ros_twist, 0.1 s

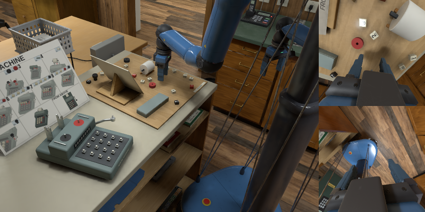R 210 -214 946, 0 0 -100, 0 -100 0, 94. L 466 234 892, 0 0 -100, 67 -74 0, 50. Base. Camera -570 818 1636, 69 -38 -62, -46 -89 3

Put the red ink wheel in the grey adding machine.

right_twist: {linear: {x: 0.000, y: 0.000, z: 0.000}, angular: {x: 0.00, y: 0.00, z: 0.00}}
right_gripper: {position: 0.094}
left_twist: {linear: {x: -0.007, y: 0.073, z: 0.035}, angular: {x: 0.00, y: 0.00, z: 0.35}}
left_gripper: {position: 0.050}
cmd_vel: {linear: {x: 0.000, y: 0.000}, angular: {z: 0.00}}
